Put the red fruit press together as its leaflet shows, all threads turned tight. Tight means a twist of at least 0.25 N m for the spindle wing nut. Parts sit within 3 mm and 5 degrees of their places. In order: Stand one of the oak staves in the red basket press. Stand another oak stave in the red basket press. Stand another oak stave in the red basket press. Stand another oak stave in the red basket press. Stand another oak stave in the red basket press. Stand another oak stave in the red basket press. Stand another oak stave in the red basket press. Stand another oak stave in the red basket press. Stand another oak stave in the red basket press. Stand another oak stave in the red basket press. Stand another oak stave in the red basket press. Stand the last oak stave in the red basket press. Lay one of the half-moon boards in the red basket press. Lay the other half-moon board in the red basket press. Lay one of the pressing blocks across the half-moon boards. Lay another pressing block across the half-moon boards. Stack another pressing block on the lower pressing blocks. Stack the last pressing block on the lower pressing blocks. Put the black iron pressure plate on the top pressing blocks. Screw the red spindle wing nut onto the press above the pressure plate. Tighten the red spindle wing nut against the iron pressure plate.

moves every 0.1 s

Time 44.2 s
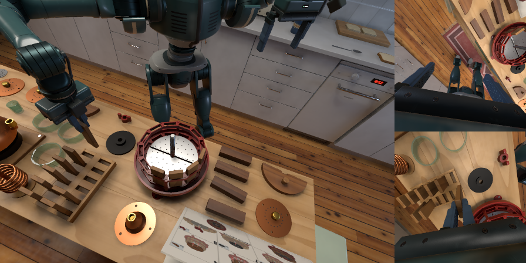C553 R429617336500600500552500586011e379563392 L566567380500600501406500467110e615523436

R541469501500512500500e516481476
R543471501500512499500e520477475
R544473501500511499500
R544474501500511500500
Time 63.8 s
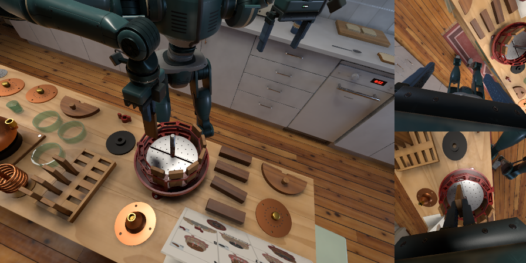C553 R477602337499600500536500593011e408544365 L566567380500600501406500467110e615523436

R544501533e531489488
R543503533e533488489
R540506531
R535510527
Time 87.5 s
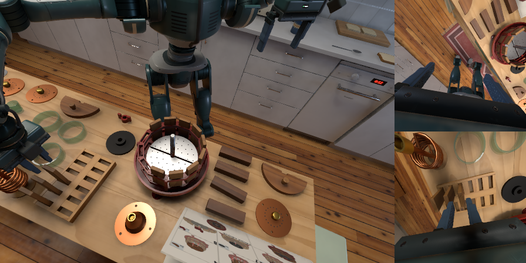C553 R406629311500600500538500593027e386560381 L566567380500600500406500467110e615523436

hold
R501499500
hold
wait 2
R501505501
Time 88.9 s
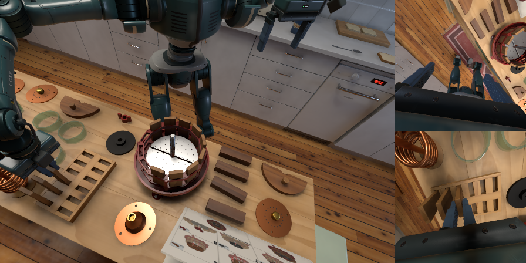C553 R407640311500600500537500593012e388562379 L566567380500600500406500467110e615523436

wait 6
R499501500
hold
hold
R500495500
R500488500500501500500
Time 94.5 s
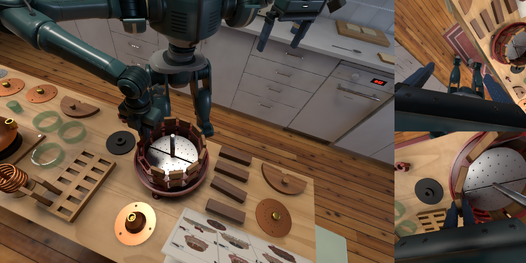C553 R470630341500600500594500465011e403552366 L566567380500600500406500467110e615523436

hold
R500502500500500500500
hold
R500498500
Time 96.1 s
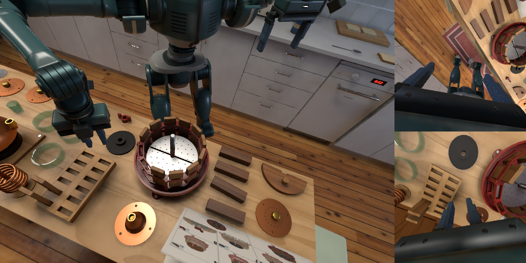C553 R439620323501600500593499537027e389555378 L566567380500600500406500467110e615524436

R457510474500472501500
R458510474500471500500
R458511474500471500500
R459512475500472501500
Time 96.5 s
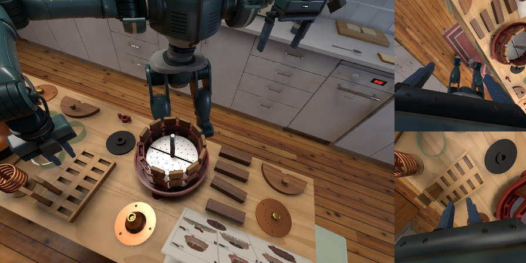C553 R420624312501600500569499572027e388558379 L566567380500600500406500467110e615524436

R462511477499474501500
R467510479499477500500
R476508485500483500500
R486505491500489500500e506498493
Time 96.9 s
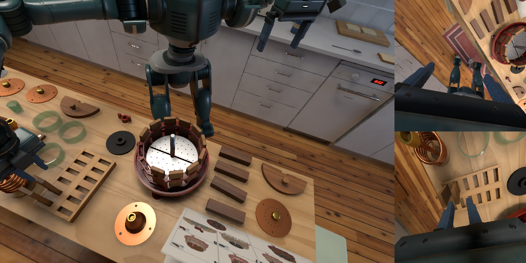C553 R406628304501600500544500590027e391560376 L566567380500600500406500467110e615524436

R494502495e503496498
Re501499499
R500500500
hold
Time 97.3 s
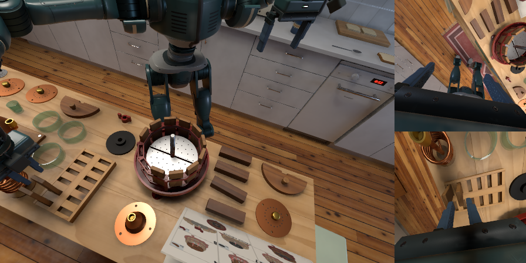C553 R404629303501600500538500593027e392559375 L566567380500600500406500467110e615523436

R500501500
R500505500500499500500
R500511500
R500518499
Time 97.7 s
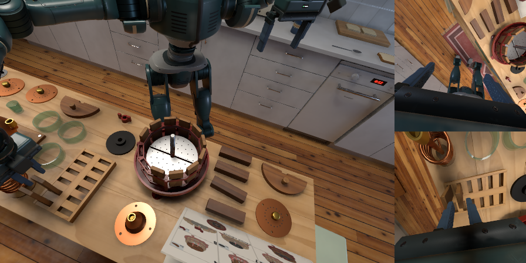C553 R404632303501600500537500593027e392560374 L566567380500600500406500467110e615523436

R500523499500500501500
R500520500
R500513500500500500473
R500507500
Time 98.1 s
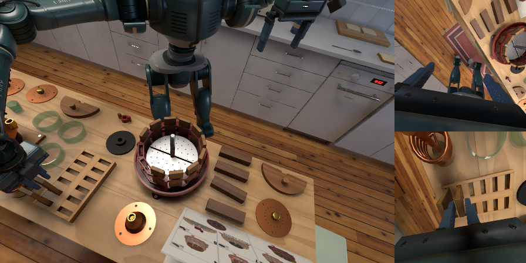C553 R404639302500600500537500593022e393562373 L566567380500600500406500467110e615523436

hold
hold
hold
R500494500
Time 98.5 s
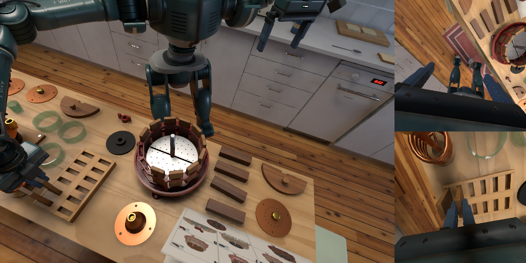C553 R404640302500600500537500593011e393562373 L566567380500600500406500467110e615523436

R501487500
R503477501500504500500
R507468504500508500500
R518465508500512500500
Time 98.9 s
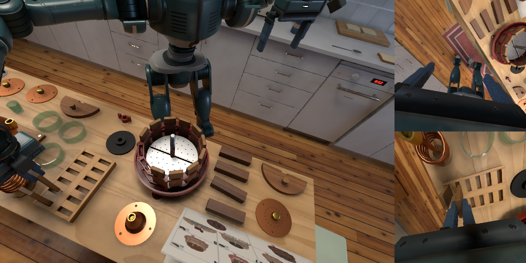C553 R406629304500600500545500590011e392560375 L566567380500600501406500467110e615523436

R529466512500516500500
R536470515500518500500
R539475517501519500500e500487503
R540479518501518500500
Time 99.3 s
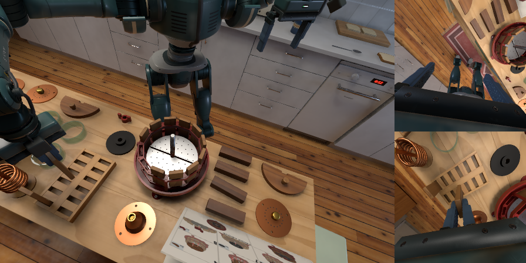C553 R420618309500600500564500577011e390555377 L566567380500600501406500467110e615523436

R543480518500518500500
R543482518500518500500
R544484518500518499500
R544486519500519499500
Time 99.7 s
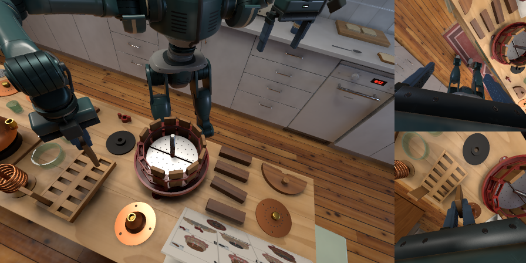C553 R441609318500600500584500554011e393551375 L566567380500600501406500467110e615523436

R545488519500519499500
R545490519500518499500e517486489
R545493519501518500500e520485488
R541498517501516500500e520489488
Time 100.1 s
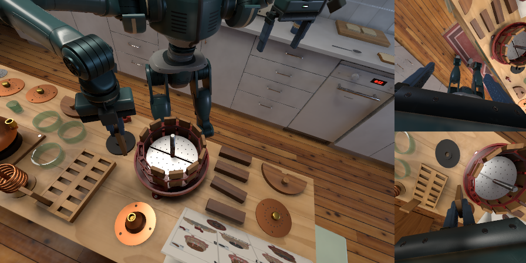C553 R461605326500600501596500529011e400546370 L566567380500600501406500467110e615523436

R534503515500514499500e517493490
R521507509500510499500
R509509504500505500500
R503507501500502500500
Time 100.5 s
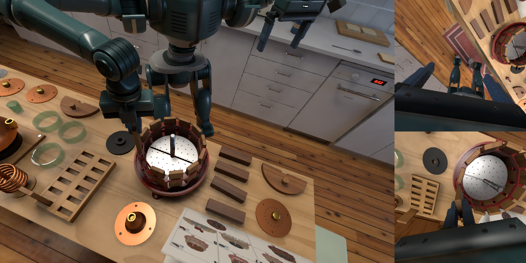C553 R469608329500600501599500517011e405544367 L566567380500600500406500467110e615523436

hold
hold
hold
R499504499
R499509498
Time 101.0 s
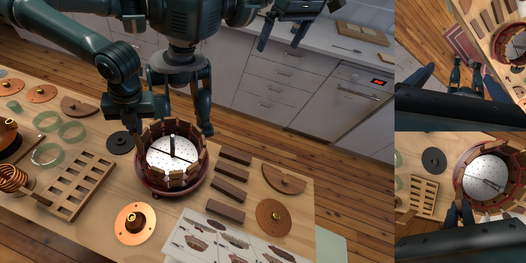C553 R469610329500600501599500517011e406545366 L566567380500600500406500467110e615523436

R500515498
R501521499500500499500
R500528500
R499532500
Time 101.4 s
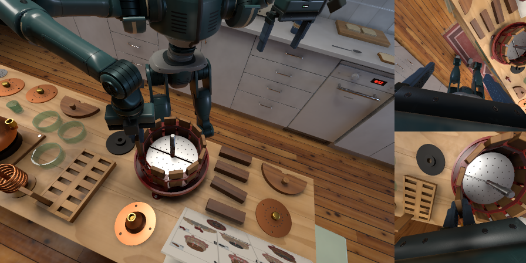C553 R469618329501600501599499517011e406548365 L566567380500600500406500467110e615523436

R500529500
R500524500
R500518500
R500514501
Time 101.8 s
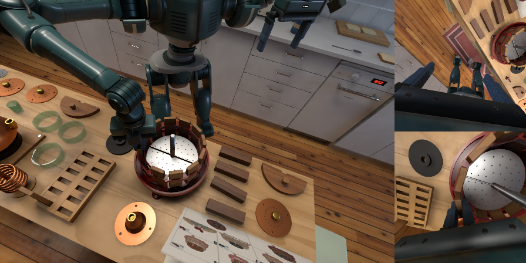C553 R469629329501600501599499516011e407552363 L566567380500600500406500467110e615523436

R500508500
hold
hold
R500501500500500500513
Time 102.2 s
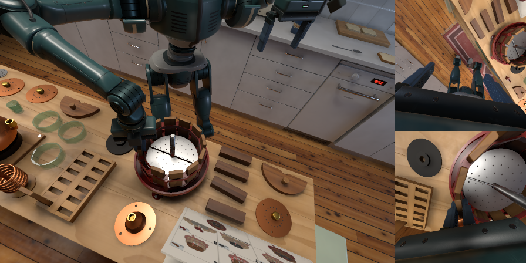C553 R469631329501600501599499517011e407553363 L566567380500600500406500467110e615523436

hold
R500500500
hold
R500496500e502495500
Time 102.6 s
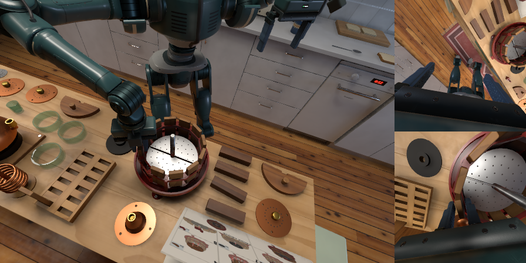C553 R469631329501600501599499517024e407553363 L566567380500600500406500467110e615523436

R500491500
R499483499500498500500
R497474499500496500503
R489473494500493500500
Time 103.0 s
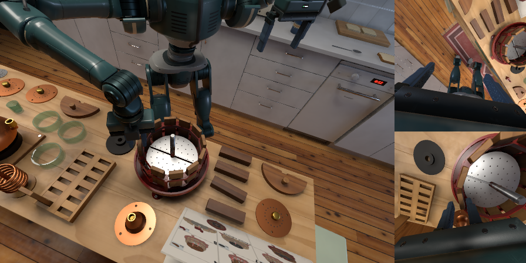C553 R468622328501600501598499521027e406550364 L566567380500600500406500467110e615523436

R476479487500488501500
R464487481500485500500
R458494478500483500500
R455501477500482501500
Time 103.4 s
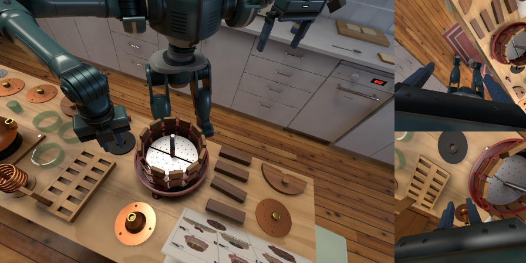C553 R452617320501600501590499543027e399551370 L566567380500600500406500467110e615523436

R455505477500481501500e489504508
R455507476500481500500
R456507476500482500500
R455509477500482501500
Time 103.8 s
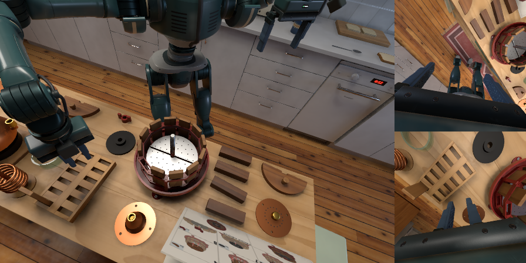C553 R432620310501600501575499566027e395554373 L566567380500600500406500467110e615523436

R456510477500481501500
R456511477500481500500
R456512477500481500500
R459512478499482500500
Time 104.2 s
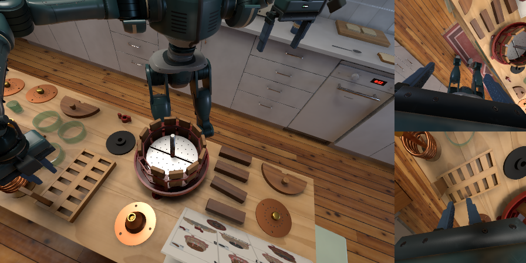C553 R412625300501600501554499584027e395557372 L566567380500600500406500467110e615523436

R463511480499483500500
R470509484500486500500
R480506489500491501500
R490504494499495501500
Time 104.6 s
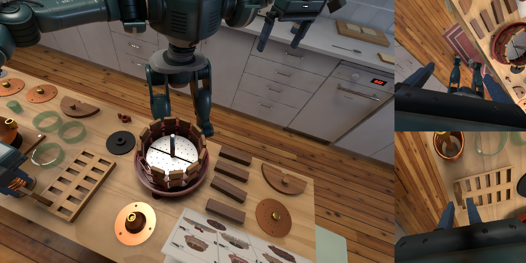C553 R400629294500600501538499592027e399561368 L566567380500600500406500467110e615523436

hold
hold
hold
R500505500
R500511500
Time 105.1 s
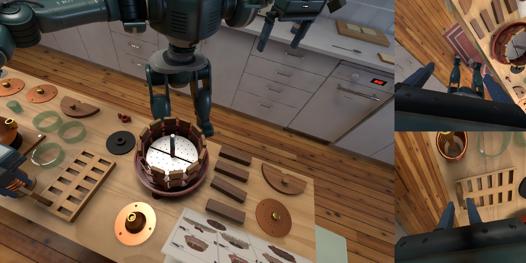C553 R400630294500600500537500593027e399561368 L566567380500600500406500467110e615523436

R500518499
R500522499500501499500
R500520500
R500513500500500500473
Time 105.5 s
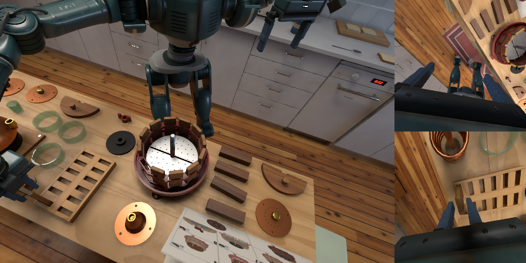C553 R400638294501600500538500592027e401565366 L566567380500600500406500467110e615523436

R500506500
R500502500
R500501500
hold
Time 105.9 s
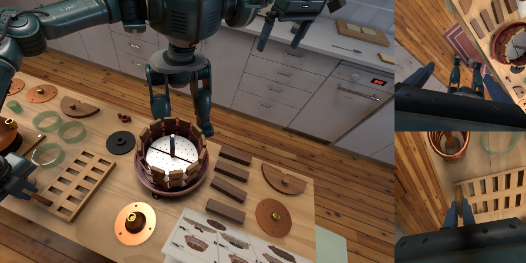C553 R400640294500600500538500593011e401566366 L566567380500600500406500467110e615523436

hold
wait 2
R500494500
R501485500e499491501
R504472501500502500500e496484504
